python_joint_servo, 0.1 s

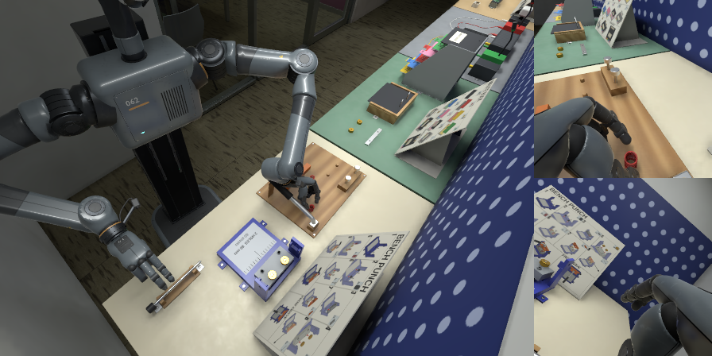R joints -18 88 -23 136 -27 -36 102, 480 -245 139, 49 8 -87, 86 13 49, 96, tips 17 -13 122, 29 106 123, 6 107 125, -13 40 67. L joints 69 67 -90 104 -135 82 -7, 554 289 38, 54 -5 -84, 11 -99 13, 16, tips 17 -24 123, 26 -69 125, 6 -44 75, -13 -40 67. Torso joints 673. Base. Camera 821 -183 874, -44 40 -80, 64 77 4
right.servo_j([-0.312, 1.534, -0.407, 2.373, -0.479, -0.628, 1.787])
right.gripper.move(0.096)
right.move_thumb(0.017, -0.013, 0.122)
right.move_index(0.029, 0.106, 0.123)
right.move_middle(0.006, 0.107, 0.125)
right.move_ring(-0.013, 0.040, 0.067)
left.servo_j([1.212, 1.177, -1.564, 1.821, -2.360, 1.438, -0.121])
left.gripper.move(0.016)
left.move_thumb(0.017, -0.024, 0.123)
left.move_index(0.026, -0.069, 0.125)
left.move_middle(0.006, -0.044, 0.075)
left.move_ring(-0.013, -0.040, 0.067)
torso.move(0.673)
base.move(0.000, 0.000, 0.000)

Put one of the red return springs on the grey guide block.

right.move_index(0.029, 0.106, 0.124)
left.servo_j([1.191, 1.150, -1.571, 1.791, -2.387, 1.420, -0.103])
left.gripper.move(0.017)
left.move_thumb(0.016, -0.023, 0.124)
left.move_index(0.025, -0.069, 0.125)
